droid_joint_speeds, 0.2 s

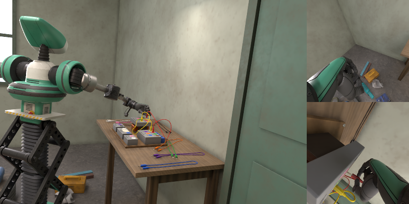R joints 73 28 -87 38 13 -100 19, 537 -512 146, -68 -71 -16, 73 -66 -19, 0, tips 19 35 106, 19 56 108, 6 46 62, -10 44 56, -22 42 51. L joints 117 100 -102 126 79 -63 49, 430 353 278, 7 -29 -95, -97 -25 0, 10, tips 18 -29 106, 18 -64 108, 6 -43 74, -10 -40 66, -21 -39 60. Torso joints 310. Base. Camera -1185 -1089 545, 94 30 -16, 31 -94 9

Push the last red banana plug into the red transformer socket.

[-0.01, 0.00, 0.00, -0.01, 0.00, 0.01, 0.00, 1.00, 0.000, 0.000, 0.000, 0.000, 0.000, 0.000, 0.000, 0.000, 0.000, 0.000, 0.000, 0.000, 0.000, 0.000, 0.000, 0.00, 0.00, 0.00, -0.01, 0.00, 0.01, -0.01, 0.90, 0.000, 0.000, 0.000, 0.000, 0.000, 0.000, 0.000, 0.000, 0.000, 0.000, 0.000, 0.000, 0.000, 0.000, 0.000, 0.000, 0.000, 0.000, 0.00]
